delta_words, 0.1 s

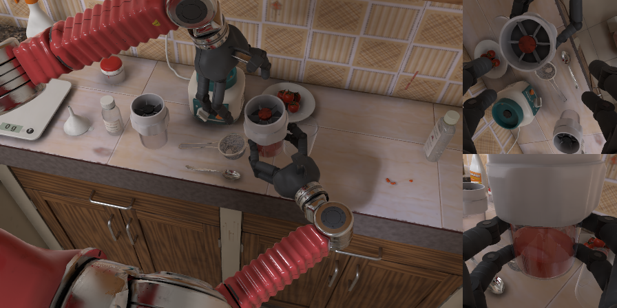R 80 733 604, -46 4 89, 87 -16 46, 62, tips 18 -34 146, 18 44 146, -18 42 146, -18 -33 146. L 16 575 592, 31 94 14, -61 31 -73, 94, tips 18 55 147, 18 -55 147, -18 -55 147, -18 55 147. Camera 1746, 0 79 61, 100 0 0

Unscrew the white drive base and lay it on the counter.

R left 9 away 1 tipaway 3 ccw 1 tipright 7 close 15t500537485i500444478m500445477r500551473 L right 8 down 1 tipaway 1 cw 2 tipleft 2 open 1t500500500i500500500m500500500r500500500
